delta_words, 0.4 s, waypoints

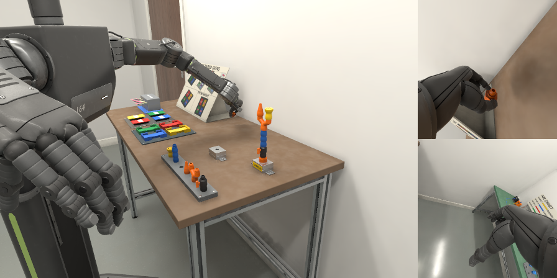R -128 127 190, 0 100 0, 99 0 -13, 81, tips 13 -10 103, 18 89 104, 3 89 105, -11 90 102, -24 88 86. L 103 377 1276, -24 85 47, -68 20 -71, 12, tips 13 -21 104, 14 -54 105, 6 -36 55, -8 -34 49, -18 -33 45. Base. Camera 439, -2 37 93, 100 4 0

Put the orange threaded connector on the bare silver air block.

R right 0 tipaway 0 L left 40 up 16 near 95 tipnear 21 cw 13 tipright 7 close 12t502481494i502517494m500499498r500499499l500499499 B500500500
